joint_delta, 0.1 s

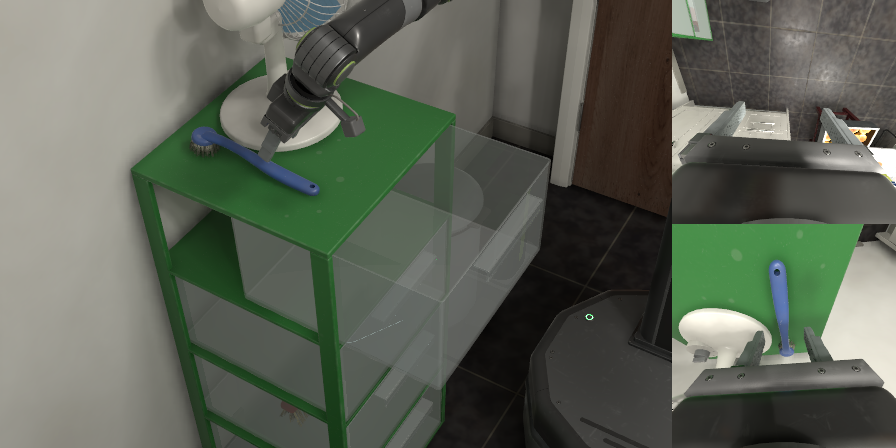R joints 9 36 84 8 -93 87, 446 -556 964, 0 -47 -88, 100 0 0, 56. L joints 45 10 62 11 -106 7, 642 234 1049, 0 0 -100, 0 100 0, 110. Torso joints 924. Camera 1346 203 1884, -59 -43 -68, -55 83 -5

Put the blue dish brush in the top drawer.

R501499488500510500500
